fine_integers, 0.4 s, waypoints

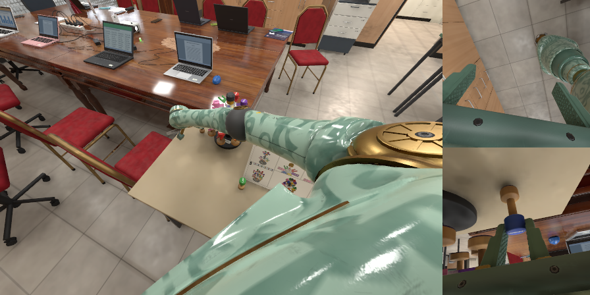R 646 -313 854, 34 -58 -74, 87 50 0, 26. L 170 502 1313, 0 0 -100, 0 -100 0, 110. Base. Head -37 53. Camera 108 -44 1422, 49 -36 -79, -60 -80 0
64613,-31312,85357,12280,21262,-4744,2612,16995,50246,131299,31410,0,-21,11000,0,0,0,-6381,9186

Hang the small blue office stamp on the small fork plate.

57742,-26230,96392,10084,22220,-3898,1620,16972,50211,131318,31414,-6,-10,11000,-5,0,0,-6373,9186
